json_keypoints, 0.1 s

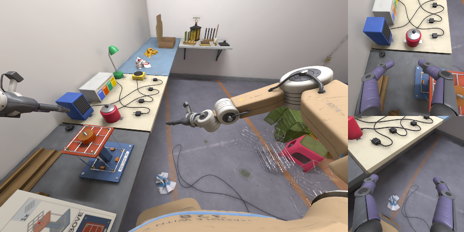R 529 -145 81, 73 29 -61, 37 -93 0, 126, tips 0 -72 146, 0 71 147. L 508 341 260, 61 -12 -78, -22 -97 -2, 53, tips 0 35 146, 0 -35 146. Base. Camera 101 -17 557, 68 -16 -72, -23 -97 0
{"right": {"points": [441.1, -180.4, 154.4, 502.0, -77.3, 81.0, 556.1, -212.9, 80.7], "thumb": [0.0, -71.6, 146.3], "index": [0.0, 70.9, 147.0]}, "left": {"points": [434.4, 355.2, 354.4, 499.5, 305.0, 259.5, 515.9, 376.4, 261.4], "thumb": [0.0, 35.4, 145.9], "index": [0.0, -34.5, 146.1]}, "base": [0.0, 0.0, 0.000]}

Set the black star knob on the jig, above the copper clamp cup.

{"right": {"points": [441.4, -180.5, 154.4, 502.2, -77.3, 81.0, 556.4, -213.0, 80.6], "thumb": [0.0, -72.5, 146.3], "index": [0.0, 70.6, 147.1]}, "left": {"points": [463.9, 377.2, 333.9, 539.4, 337.7, 241.7, 544.9, 411.3, 244.3], "thumb": [0.0, 35.5, 146.3], "index": [0.0, -35.0, 146.2]}}
